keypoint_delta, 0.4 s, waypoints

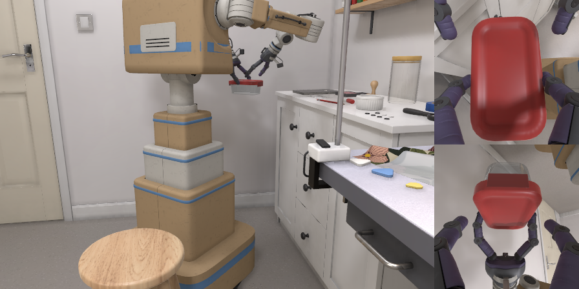R 181 74 1699, -53 74 41, -61 0 -79, 109, tips 0 -64 146, 0 62 147. L 132 109 1736, 45 83 -33, -61 2 -79, 91, tips 0 54 146, 0 -53 147. Camera 979, 0 24 97, 100 2 0

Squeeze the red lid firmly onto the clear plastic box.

R492514506498500497504501504t500500500i500499500 L500500500509499512491500489t500474498i500539495
